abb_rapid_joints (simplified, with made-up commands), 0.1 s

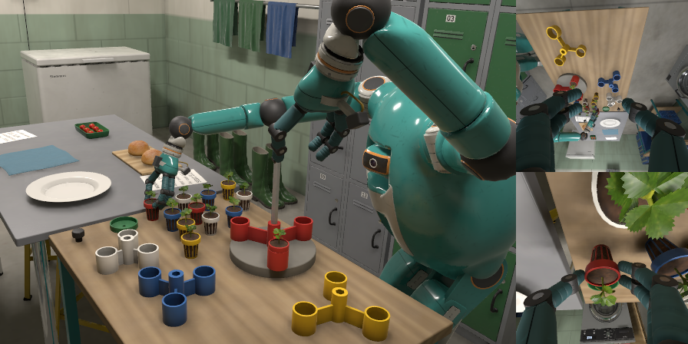R joints 88 45 -56 47 83 -60 -108, 742 -226 59, 36 26 -89, -56 83 2, 46, tips 0 -32 146, 12 30 147, -12 31 147. L joints 93 98 -29 71 -64 115 39, 458 464 442, 19 -39 -90, 91 41 1, 57, tips 0 38 146, 12 -37 147, -12 -37 147. Torso joints 409. Base. Camera 616 1172 675, -13 -93 -35, -99 12 3
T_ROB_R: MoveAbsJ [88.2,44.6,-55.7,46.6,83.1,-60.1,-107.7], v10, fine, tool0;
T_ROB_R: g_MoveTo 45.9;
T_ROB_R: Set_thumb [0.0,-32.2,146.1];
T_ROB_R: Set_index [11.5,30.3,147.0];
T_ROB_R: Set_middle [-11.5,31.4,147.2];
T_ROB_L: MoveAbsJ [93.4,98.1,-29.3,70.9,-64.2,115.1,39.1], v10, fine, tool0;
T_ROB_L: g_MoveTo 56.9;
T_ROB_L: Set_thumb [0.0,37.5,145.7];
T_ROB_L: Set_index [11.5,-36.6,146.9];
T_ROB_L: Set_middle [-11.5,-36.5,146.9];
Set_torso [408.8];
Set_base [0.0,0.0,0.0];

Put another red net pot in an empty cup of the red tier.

T_ROB_R: MoveAbsJ [88.3,44.7,-55.7,46.7,83.1,-60.2,-107.6], v10, fine, tool0;
T_ROB_R: g_MoveTo 29.5;
T_ROB_R: Set_thumb [0.0,-23.0,143.5];
T_ROB_R: Set_index [11.5,24.2,145.5];
T_ROB_R: Set_middle [-11.5,25.3,145.6];
T_ROB_L: g_MoveTo 57.6;
T_ROB_L: Set_thumb [0.0,37.4,145.7];
Set_base [0.0,-0.2,0.0];
